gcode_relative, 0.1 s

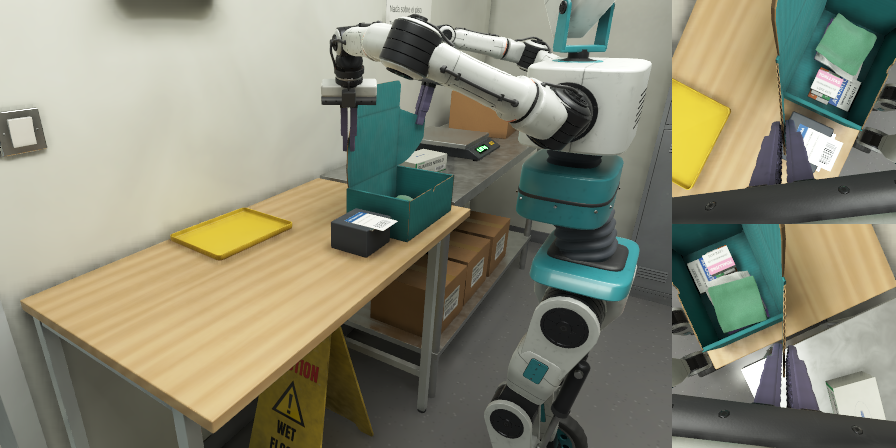R 534 -203 254, 14 21 -97, 84 -54 0, 7. L 535 198 254, 14 -22 -97, -85 -53 -1, 6. Base. Camera -124 1203 536, 53 -76 -38, -82 -57 -1

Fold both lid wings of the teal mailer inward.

T1 G91 G1 X-2.7 Y2.2 Z-0.2 A-0.1 B-0.2 C-2.9 S8.2
T2 G91 G1 X-3.8 Y-3.0 Z-0.5 A0.1 B0.3 C2.7 S8.0
